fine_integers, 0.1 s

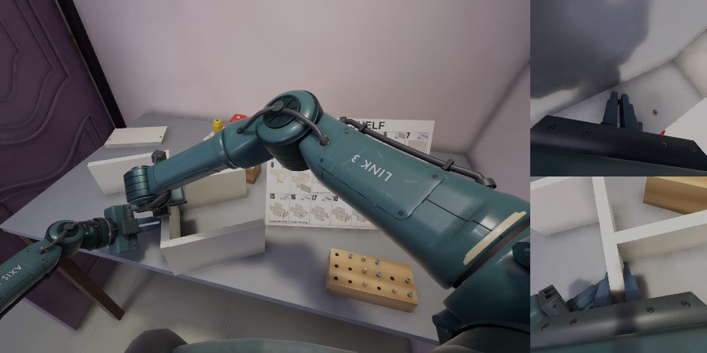R 609 41 89, 56 -6 -82, -10 -100 0, 18. L 602 83 35, 37 -76 -54, 77 -7 63, 6. Base. Head -22 42. Camera 107 -31 578, 69 -28 -67, -37 -93 0
60879,4132,8927,29681,-1421,9213,1788,60237,8299,3456,17858,11938,-1588,607,0,0,0,-3823,7330

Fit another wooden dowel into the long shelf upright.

60929,4367,8930,29835,-1498,9196,0,60264,7965,3455,17858,11933,-1586,0,-10,14,-3,-3821,7325
